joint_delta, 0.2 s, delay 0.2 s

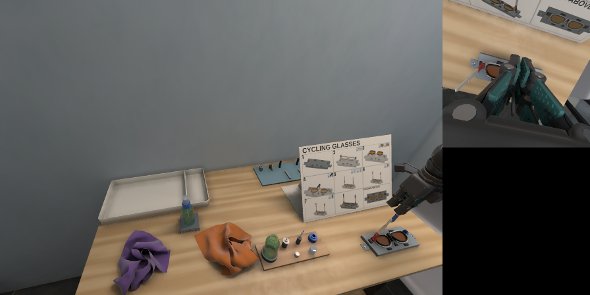R joints 152 22 -28 115 2 -27 -53, 591 -554 143, 10 4 -99, 29 -96 0, 3. Torso joints 613. Base. Camera 137 7 678, 81 7 -59, 9 -100 0

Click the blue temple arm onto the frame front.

R486554469448477487467497 T499
